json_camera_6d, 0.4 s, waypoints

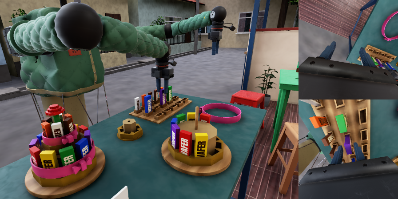R 71 -49 976, 4 94 34, 79 18 -59, 34. L 399 -286 1108, 4 94 34, -48 32 -82, 74. Base. Camera 391, -4 -94 -34
{"right": {"position": [0.071, -0.049, 0.976], "rotation": [0.617, -0.286, 0.733, 0.786, 0.182, -0.590], "gripper": 0.034}, "left": {"position": [0.399, -0.286, 1.108], "rotation": [0.877, 0.134, -0.462, -0.479, 0.317, -0.818], "gripper": 0.074}, "base": [0.000, 0.000, 0.000]}

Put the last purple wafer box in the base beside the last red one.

{"right": {"position": [0.071, -0.048, 0.976], "rotation": [0.617, -0.286, 0.733, 0.786, 0.182, -0.591], "gripper": 0.012}, "left": {"position": [0.399, -0.286, 1.108], "rotation": [0.877, 0.134, -0.462, -0.479, 0.317, -0.818], "gripper": 0.074}, "base": [0.000, 0.000, 0.000]}
